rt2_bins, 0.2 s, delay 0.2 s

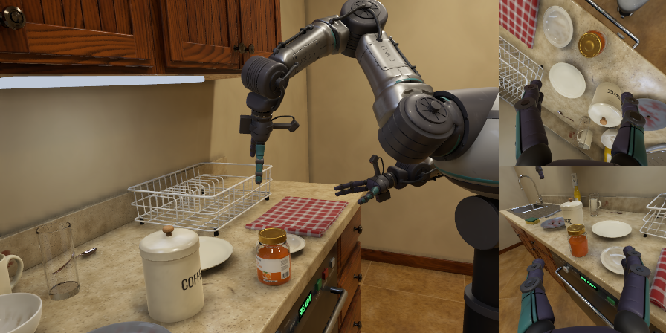R 261 148 153, 2 98 -22, 100 -2 -1, 83, tips 0 -50 96, 8 49 97, -8 49 97. L 212 380 261, 34 2 -94, -90 29 -32, 83, tips 0 50 96, 8 -49 97, -8 -49 97. Camera -458 602 408, 94 -29 -21, -30 -95 -6

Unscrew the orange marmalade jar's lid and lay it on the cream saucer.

0 121 156 108 139 126 116 0 128 128 128 128 128 128 128 128 128 136 119 99 132 153 67 0 128 128 128 128 128 128 128 128 128
